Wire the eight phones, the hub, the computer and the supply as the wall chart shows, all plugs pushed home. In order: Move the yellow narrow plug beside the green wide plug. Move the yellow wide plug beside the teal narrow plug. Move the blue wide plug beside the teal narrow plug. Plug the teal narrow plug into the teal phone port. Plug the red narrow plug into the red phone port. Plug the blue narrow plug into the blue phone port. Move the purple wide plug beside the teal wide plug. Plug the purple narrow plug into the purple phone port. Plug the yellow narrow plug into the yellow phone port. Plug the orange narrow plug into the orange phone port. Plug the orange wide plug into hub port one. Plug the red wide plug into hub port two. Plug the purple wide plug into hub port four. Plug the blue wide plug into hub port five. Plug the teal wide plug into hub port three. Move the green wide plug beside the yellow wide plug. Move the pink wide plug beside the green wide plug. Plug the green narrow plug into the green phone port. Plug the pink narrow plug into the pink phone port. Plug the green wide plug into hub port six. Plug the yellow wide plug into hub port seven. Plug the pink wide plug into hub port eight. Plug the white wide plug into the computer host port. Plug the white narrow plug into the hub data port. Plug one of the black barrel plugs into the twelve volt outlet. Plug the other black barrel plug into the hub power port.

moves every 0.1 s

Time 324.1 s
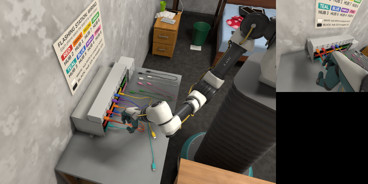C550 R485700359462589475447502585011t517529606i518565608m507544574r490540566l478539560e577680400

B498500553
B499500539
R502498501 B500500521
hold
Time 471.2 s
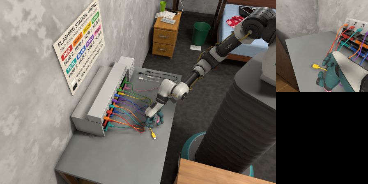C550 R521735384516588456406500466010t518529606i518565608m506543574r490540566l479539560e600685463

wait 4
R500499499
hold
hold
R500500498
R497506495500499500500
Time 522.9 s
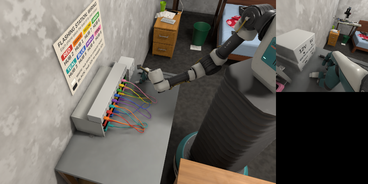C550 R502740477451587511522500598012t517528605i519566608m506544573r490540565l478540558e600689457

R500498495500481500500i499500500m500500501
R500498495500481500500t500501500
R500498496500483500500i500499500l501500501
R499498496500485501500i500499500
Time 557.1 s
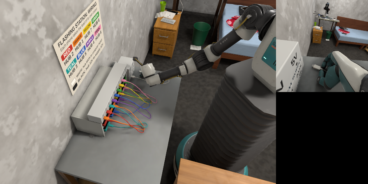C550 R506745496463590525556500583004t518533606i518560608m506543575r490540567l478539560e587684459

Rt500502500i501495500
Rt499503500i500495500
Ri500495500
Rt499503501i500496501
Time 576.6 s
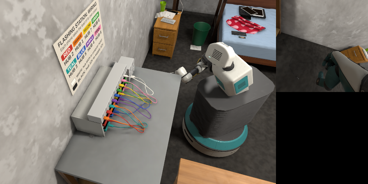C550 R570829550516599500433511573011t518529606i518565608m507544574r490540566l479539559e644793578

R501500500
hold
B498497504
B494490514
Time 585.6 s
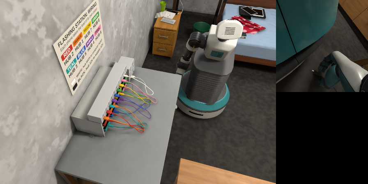C550 R587931553494599512556513418020t507515623i521550622m504550622r490540566l479539559e603813597

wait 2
R500498500
hold
R500500500
R499506498502500499500
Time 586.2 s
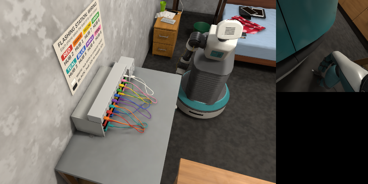C550 R587931553494599512556513418020t507515623i521550622m504550622r490540566l479539559e602813597

R499512495503500497500
R500514495502501496500
R500513496502501496500
R499509498
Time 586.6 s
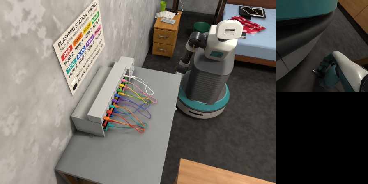C550 R587937551499599516555513418020t507515623i521550622m504550622r490540566l479539559e597814584

R499506499
R500504501
R500503500
hold
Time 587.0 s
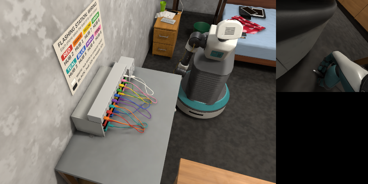C550 R587940551500599516556513418020t507515623i521550622m504550622r490540566l479539559e593814573

hold
hold
hold
hold
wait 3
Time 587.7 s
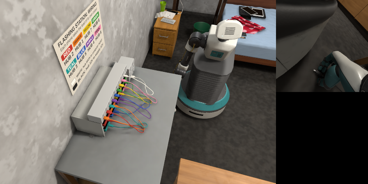C550 R586941551500599516556514418020t507515623i521550622m504550622r490540566l479539559e592814572

R501497500
hold
hold
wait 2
R500498501t500499500
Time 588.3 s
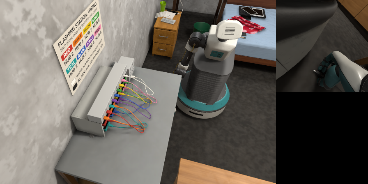C550 R587940551500599516556514418020t507515623i521550622m504550622r490540566l479539559e593814573

R501499502
hold
hold
hold
Rt500505501
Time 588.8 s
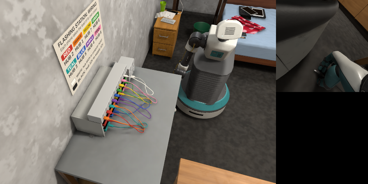C550 R587941551500599516555514418021t507514623i521550622m504550622r490540566l479539559e592814571

hold
Rt500506501
Rt501508500
Rt501509500
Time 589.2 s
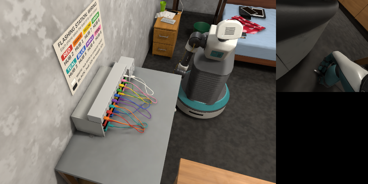C550 R587941551500599516556514418014t508521625i521550622m504550622r490540566l479539559e592814571

Rt501509500
Rt502509500
Rt503508500
Rt504510499i499499500m500499500
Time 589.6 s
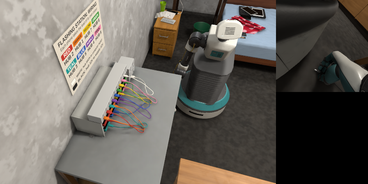C550 R587941551500599516556514418009t509527625i521550623m504551622r490540566l479539559e592813571

R501498500t506512499i499497500m500498500
Rt507514497m501497499
Rt507517496i500497499m501496498
Rt507517496
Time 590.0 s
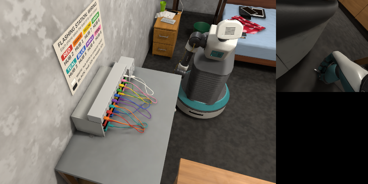C550 R586941551499599516556514418007t510528626i520549623m505550622r490540566l479539559e592813571

R501497500t507517495i500498499m500496497
hold
R502496500t506517495
R502496500t505516496m500495497
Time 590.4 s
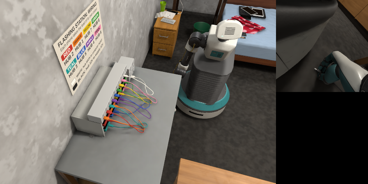C550 R586941551500599516556514418006t512530625i520551624m505551622r490540566l479539559e593814574

R501496500
R500496500t503508499i500495498m499498500
Ri500496498
Rt503508499m499497499
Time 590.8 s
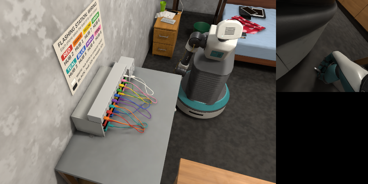C550 R587940551500599516556514418007t514530626i521552624m504551623r490540566l479539559e595814577

Rt503510498i500497499m500496498
Rt502511498i500497499m501495497
Rt502512497i500497499m501496497
hold
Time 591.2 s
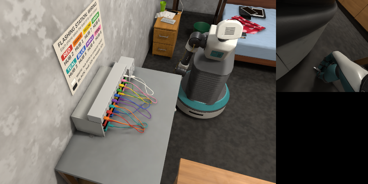C550 R587940551500599516556514418005t516532626i521554625m504550622r490540566l479539559e595814577

hold
R500491500
R500483500
R501477501
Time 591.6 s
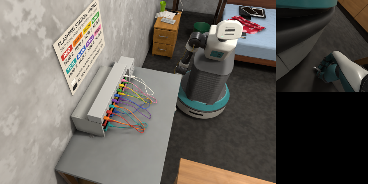C550 R587937551500599516556514418005t516532626i521554625m504550622r490540566l479539559e598814585

R500475500
R498470500500503500500
R496466499500505500500
R493462498499509499500
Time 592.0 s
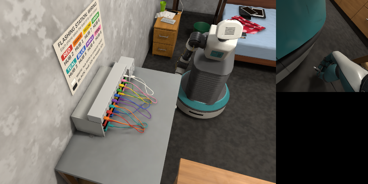C550 R586925551500599516553514416005t516532626i521554625m504550622r490540566l479539559e602812601

R490458497499512498500
R488456497499514498500
R488456497499514497500
R487456498499515497500
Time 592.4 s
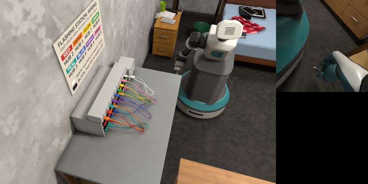C550 R582907550506599514536511408005t516532625i521554625m504550622r490540566l479539559e600805616

R487456497499515497500
R487456498499516497500
R486456498499517496500
R485457499499518496500
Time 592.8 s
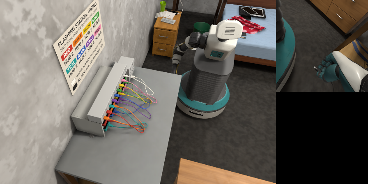C550 R577889549514598511515509401005t516532625i521554625m504550622r490540566l479539559e592796628

R485457499499518496500
R484457500498519495500
R484458500498520495500
R486463500498518495500
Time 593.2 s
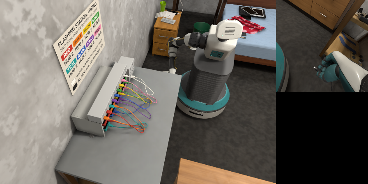C550 R570871548523597504488507401005t516532625i521554625m504550622r490540566l479539559e579781637

R488468500497516496500
R488471501497514497500
R489473501498513497500
R492478500498510498500
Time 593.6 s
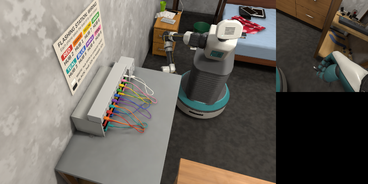C550 R566859548528596495468505405005t516532625i521554625m504550622r490540566l479539559e566766639

R495485500498507498500
R498493501
hold
hold
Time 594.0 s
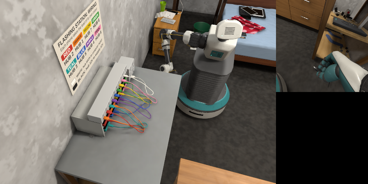C550 R565855548530595492463504407005t516532625i521554625m504550622r490540566l479539559e561761638

hold
hold
hold
R499499501
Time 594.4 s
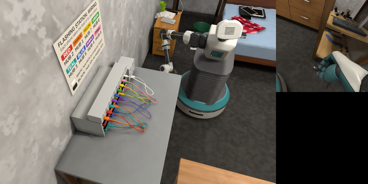C550 R565855548530595492463504407005t516532625i521554625m504550622r490540566l479539559e561761638

hold
hold
hold
hold
R501497500
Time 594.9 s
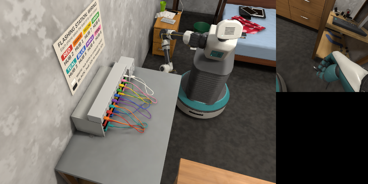C550 R565856548530595492463504407005t516532625i521554625m504550622r490540566l479539559e561761638

R500494500e502499501
R500490500e505497503
R500486500e507495505
R500484500499500501500e508494505
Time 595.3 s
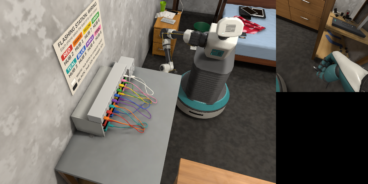C550 R565853548530595492463504407005t516532625i521554625m504550622r490540566l479539559e563760639

R499480500e510492506
R500477500e511490506
R501474500e509486506
R500473501e504482504
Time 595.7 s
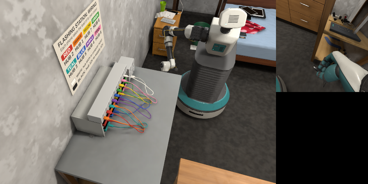C550 R564844547529595491463502407005t516532625i521554625m504550622r490540566l479539559e567755642

R500473501e504482504
R500475501e507485504
R501475500e509486504
R501476500e509487503
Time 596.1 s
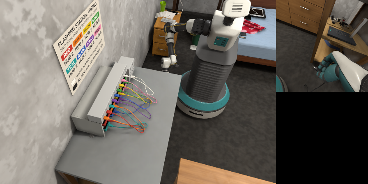C550 R564833547529595491462502407005t517532625i521554625m504550622r490540566l479539559e570749644

R501477500e509487503
R500479500e509488502
R500479501500500500500e508487502
R501478500e508487502
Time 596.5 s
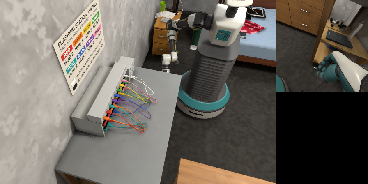C550 R564825547529595491462502407005t517532625i522554625m504550622r490540566l479539559e574743645

R501479500e508487501
R501478500e506485501
R501479501e506486501
R501478501e505484501
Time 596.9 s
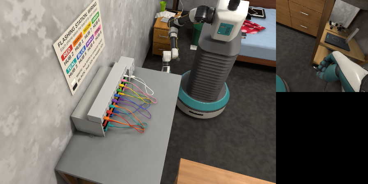C550 R564816547529595491462502407005t517532625i522554625m504550622r490540566l479539559e578738646

R500480500e506486500
R500480500e506486500
R501477500e504483501
R501476500e503482501
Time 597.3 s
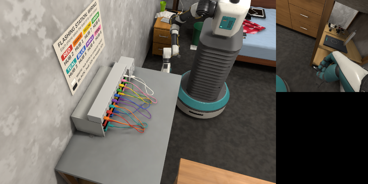C550 R564808547529595491462502407005t517532625i522554625m504550622r490540566l479539559e580732646

R501479501e504483500
R501479500e504484500
R501480500e504485499
R501480500e503484499
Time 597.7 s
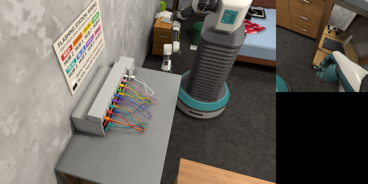C550 R564800547529595491462502407005t517532625i522554625m504550622r490540566l479539559e582725646

R501479500e502483500
R501479500e502483500
R501480500e502483499
R501480500e502483499
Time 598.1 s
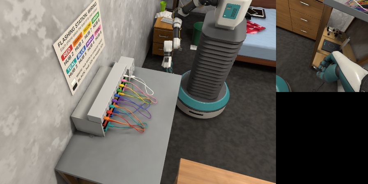C550 R564792547529595491462502407005t517532625i522554625m504550622r490540566l479539559e584719646

R501480500e501483499
R500479500e501482499
R500479500501500500500e501481499
R501479500e502482499
